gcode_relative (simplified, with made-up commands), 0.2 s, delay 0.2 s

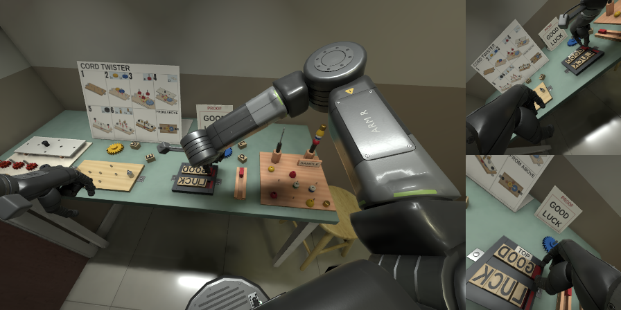R 476 -89 52, 0 -1 -100, 90 -44 1, 9, tips 15 29 124, 15 63 126, 7 43 74, -10 40 66, -22 39 60. L 397 241 144, 0 0 -100, -88 48 0, 24, tips 16 -20 124, 16 -73 125, 6 -43 74, -10 -40 66, -21 -39 59. Base. Head -20 45. Camera 83 -26 526, 64 -25 -73, -35 -94 1

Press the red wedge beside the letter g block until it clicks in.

T1 G91 G1 X-0.1 Y0.3 Z-1.5 A0.0 B0.0 C0.0 S0.0
T1 M100 (thumb) 0.8 5.0 -0.9
T1 M100 (index) 0.0 -3.9 -1.5
T2 G91 G1 X0.0 Y0.0 Z0.0 A0.0 B0.0 C0.0 S23.8
